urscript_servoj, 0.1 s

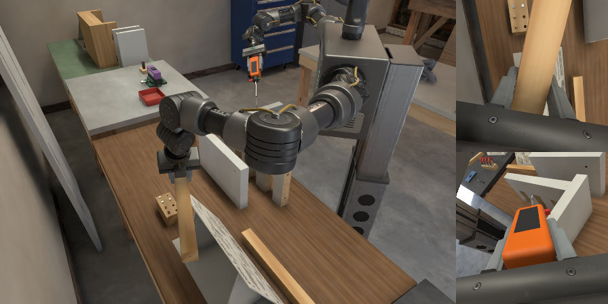R joints 110 75 -118 109 -45 57 61, 401 -319 359, -19 86 -47, 95 4 -30, 42. L joints 116 68 -115 102 -69 19 61, 495 438 314, 14 -31 -94, -91 -41 0, 38. Torso joints 807. Base. Camera 188 1114 937, 19 -79 -59, -97 -23 -1
servoj([1.9133, 1.3079, -2.0593, 1.9024, -0.7804, 1.0010, 1.0601]) # right
rq_move(158) # right
servoj([2.0165, 1.1920, -2.0119, 1.7866, -1.2057, 0.3312, 1.0603]) # left
rq_move(167) # left
set_torso([0.807])
set_base([0.000, 0.000, 0.0000])

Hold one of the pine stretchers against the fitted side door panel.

servoj([1.8247, 1.3720, -2.0525, 1.9088, -0.6598, 1.0264, 1.2014]) # right
rq_move(181) # right
servoj([1.9879, 1.0712, -1.9822, 1.8771, -1.1618, 0.3476, 1.0938]) # left
rq_move(190) # left
set_torso([0.808])
set_base([0.000, 0.000, 0.0002])
